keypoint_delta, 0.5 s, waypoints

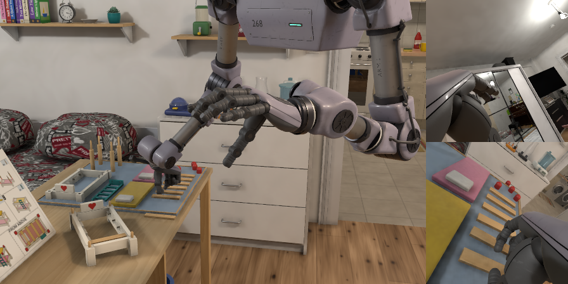R -175 648 1560, 0 100 1, 38 -1 92, 13, tips 16 27 108, 23 66 110, 5 43 74, -11 40 66, -27 38 59. L 1 202 716, -78 54 -30, 42 83 37, 96, tips 15 12 123, 26 -105 124, 5 -106 125, -16 -106 122, -40 -102 103. Base. Camera 679, 0 28 96, 100 0 0

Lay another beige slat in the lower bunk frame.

R499522494498500496502500505t500498500i500502500m500501500r500500500l500500499 L500500500500500500500500500 B500500500
